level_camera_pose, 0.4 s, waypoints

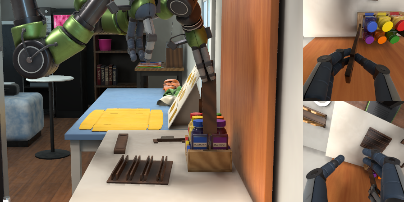R -22 69 1174, 0 100 1, -41 0 91, 41, tips 0 -30 145, 12 28 147, -12 29 146. L 159 139 1353, 29 96 -2, 14 -2 99, 1, tips 0 9 144, 12 -10 146, -12 -10 146. Base. Camera 425, 0 15 99, 100 0 0
R494517543500600501459500591041t500500500i500500500m500500500 L540535588529596498514498599001t500500500i500500500m500500500 B500500500

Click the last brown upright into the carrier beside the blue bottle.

R495517544500600501459500591041i500499500 L540546588533594506507491599000t500475485i500523488m500523488
